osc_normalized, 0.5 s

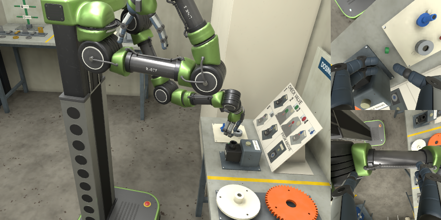R 237 -244 1490, 0 0 -100, 100 0 0, 126, tips 0 -74 146, 12 74 147, -12 74 147. L 597 97 941, 0 0 -100, 52 85 0, 28, tips 0 23 130, 12 -22 131, -12 -22 130. Base. Camera 481 -1117 1802, -15 83 -53, 98 20 3

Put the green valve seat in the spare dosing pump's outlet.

[0.001, -0.002, 0.000, 0.000, 0.000, 0.000, -1.00, 0.000, 0.000, 0.000, 0.000, 0.000, 0.000, 0.000, 0.000, 0.000, 0.000, 0.008, -0.069, 0.000, 0.000, 0.000, 0.56, 0.000, 0.000, 0.000, 0.000, 0.000, 0.000, 0.000, 0.000, 0.000, 0.000, 0.000, 0.000]
